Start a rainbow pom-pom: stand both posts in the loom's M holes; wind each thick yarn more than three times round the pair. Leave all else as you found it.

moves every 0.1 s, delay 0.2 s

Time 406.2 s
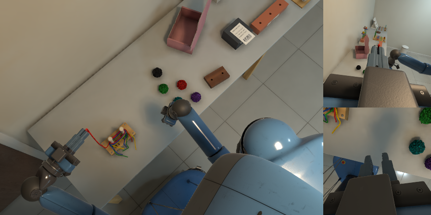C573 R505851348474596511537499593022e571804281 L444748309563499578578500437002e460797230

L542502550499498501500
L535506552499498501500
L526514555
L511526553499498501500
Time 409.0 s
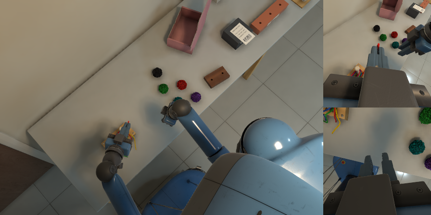C573 R505851349474596511537499593022e571804281 L468812333524547585596500473002e488804213

L483546539486491502500
L467541519486491502500
L451526494490493502500
L445513473494496501500
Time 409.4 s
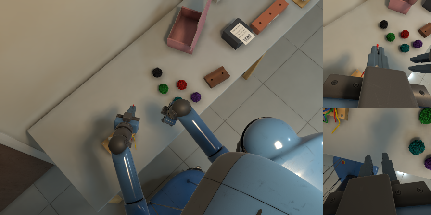C573 R505851349474596511537500593022e571804281 L469829354514561578599499483002e483801232

L449506459497497500500
L453507454497497500500
L453514455494496501500
L457525457491495501500
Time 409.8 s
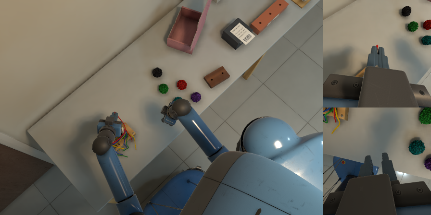C573 R505851349474596511537500593022e571804281 L447837345507569572600499490002e479801231

L464537457489493500500
L478543457489492500500
L497546456491493500500
L519542461493494500500
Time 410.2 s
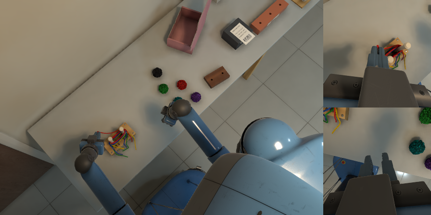C573 R505851349474596511537500593022e571804281 L428847325502577564600499498002e478802226

L540534470495496500500
L550517491496498500500
L549495517497499500500
L540495531497499500500
